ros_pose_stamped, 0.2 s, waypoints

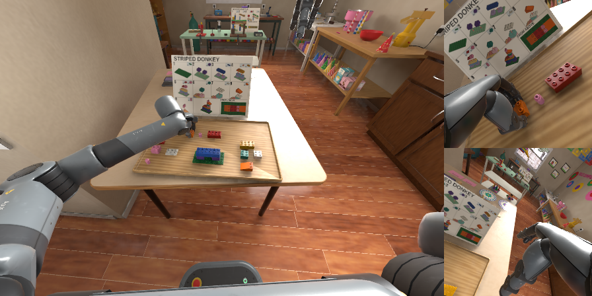R 644 -242 1152, 0 0 -100, 95 -30 0, 96, tips 17 -13 122, 29 106 123, 6 107 125, -18 107 121. L 682 123 754, 1 -1 -100, -99 16 -1, 28, tips 17 -23 123, 25 -68 124, 6 -68 124, -13 -40 66. Base. Camera 130 -4 1224, 68 -3 -73, -5 -100 0
right_pose: {position: {x: 0.6443, y: -0.2419, z: 1.1519}, orientation: {x: -0.808, y: -0.590, z: 0.000, w: 0.001}}
right_gripper: {position: 0.0960}
right_thumb: {thumb_x: 0.0169, thumb_y: -0.0127, thumb_z: 0.1219}
right_index: {index_x: 0.0291, index_y: 0.1060, index_z: 0.1235}
right_middle: {middle_x: 0.0056, middle_y: 0.1070, middle_z: 0.1246}
right_ring: {ring_x: -0.0180, ring_y: 0.1068, ring_z: 0.1211}
left_pose: {position: {x: 0.6824, y: 0.1230, z: 0.7545}, orientation: {x: 0.647, y: -0.762, z: 0.006, w: 0.001}}
left_gripper: {position: 0.0278}
left_thumb: {thumb_x: 0.0167, thumb_y: -0.0233, thumb_z: 0.1231}
left_index: {index_x: 0.0254, index_y: -0.0677, index_z: 0.1243}
left_middle: {middle_x: 0.0056, middle_y: -0.0675, middle_z: 0.1243}
left_ring: {ring_x: -0.0131, ring_y: -0.0401, ring_z: 0.0664}
base: {forward: 0.0000, left: 0.0000, turn_left: 0.000}

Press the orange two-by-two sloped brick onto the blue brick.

right_thumb: {thumb_x: 0.0168, thumb_y: -0.0127, thumb_z: 0.1219}
left_pose: {position: {x: 0.6824, y: 0.1230, z: 0.7544}, orientation: {x: 0.647, y: -0.762, z: 0.006, w: 0.001}}
left_gripper: {position: 0.0115}
left_thumb: {thumb_x: 0.0193, thumb_y: -0.0475, thumb_z: 0.1164}
left_index: {index_x: 0.0244, index_y: -0.0567, index_z: 0.1213}
left_middle: {middle_x: 0.0056, middle_y: -0.0565, middle_z: 0.1203}
left_ring: {ring_x: -0.0131, ring_y: -0.0401, ring_z: 0.0637}
base: {forward: -0.0001, left: 0.0000, turn_left: 0.000}
